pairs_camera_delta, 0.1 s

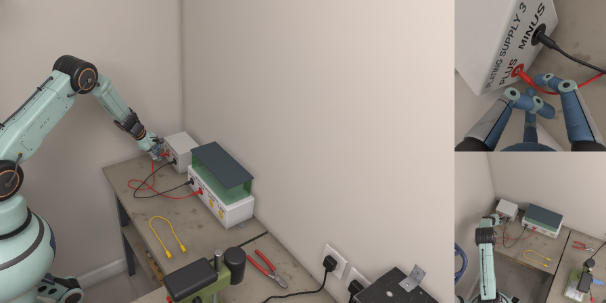R -302 11 1653, 40 54 74, -72 69 -11, 26, tips 0 29 102, 15 9 147, -15 9 146. Camera 1047, 6 -81 -58

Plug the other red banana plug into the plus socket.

position x=+0 y=+0 z=+0 rotation rx=+0.4 ry=+4.1 rz=-3.9 grip=-1 thumb thumb_x=+0 thumb_y=-1 thumb_z=+1 index index_x=+1 index_y=+0 index_z=+0 middle middle_x=-1 middle_y=+1 middle_z=+0
